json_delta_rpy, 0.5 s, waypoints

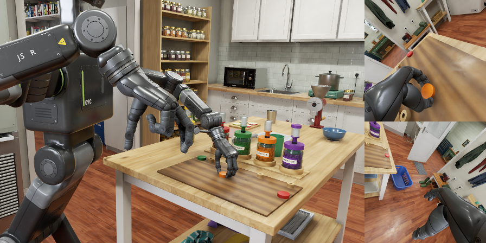R 416 -364 315, 0 0 -100, 97 26 0, 91, tips 15 -6 124, 24 100 125, 6 100 125, -10 41 66, -21 39 60. L 487 268 23, 0 0 -100, -81 58 0, 35, tips 15 -20 125, 24 -70 125, 6 -70 125, -9 -40 59, -21 -39 53. Base. Camera 596 -879 480, -24 95 -21, 97 25 3

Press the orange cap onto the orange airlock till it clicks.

{"right": {"position": {"x": 0.0, "y": 0.6, "z": 0.3}, "rotation": {"roll": -0.1, "pitch": -0.1, "yaw": -0.3}, "grip": 0.95, "thumb": {"thumb_x": 0.0, "thumb_y": -0.3, "thumb_z": 0.2}, "index": {"index_x": -0.1, "index_y": 0.0, "index_z": 0.0}, "middle": {"middle_x": 0.9, "middle_y": -0.4, "middle_z": -0.2}, "ring": {"ring_x": 0.0, "ring_y": 0.0, "ring_z": -0.3}, "little": {"little_x": 0.2, "little_y": 0.0, "little_z": 0.1}}, "left": {"position": {"x": 21.4, "y": 36.6, "z": 60.0}, "rotation": {"roll": 0.1, "pitch": 0.0, "yaw": 7.0}, "grip": 0.21, "thumb": {"thumb_x": 1.0, "thumb_y": -15.5, "thumb_z": -2.9}, "index": {"index_x": -1.0, "index_y": 6.9, "index_z": -1.4}, "middle": {"middle_x": -0.1, "middle_y": 7.6, "middle_z": -2.2}, "ring": {"ring_x": -1.0, "ring_y": -1.0, "ring_z": -2.0}, "little": {"little_x": 0.0, "little_y": -1.0, "little_z": -2.0}}, "base": {"forward": -0.6, "left": 0.3, "turn_left": 0.0}}
